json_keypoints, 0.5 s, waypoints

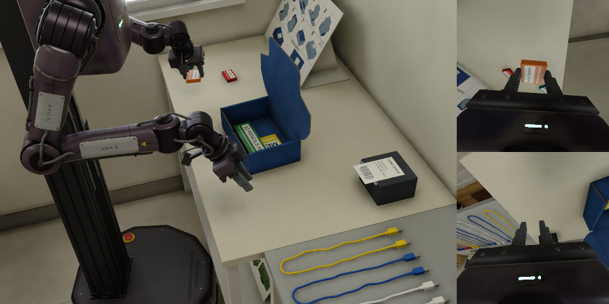R 410 -207 135, 50 0 -87, 0 100 0, 26. L 241 359 117, 11 37 -92, -99 6 -9, 48. Base. Camera 437 -1228 1099, -5 76 -64, 100 0 -8
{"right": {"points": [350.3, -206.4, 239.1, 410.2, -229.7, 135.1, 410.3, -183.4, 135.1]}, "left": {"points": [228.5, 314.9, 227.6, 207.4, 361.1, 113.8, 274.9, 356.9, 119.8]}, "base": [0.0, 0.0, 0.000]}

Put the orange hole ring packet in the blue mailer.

{"right": {"points": [351.2, -206.1, 238.9, 410.9, -229.4, 134.9, 411.1, -183.1, 134.9]}, "left": {"points": [301.6, 210.8, 228.6, 322.5, 252.7, 114.3, 367.6, 217.6, 124.5]}, "base": [0.0, 0.2, 0.000]}
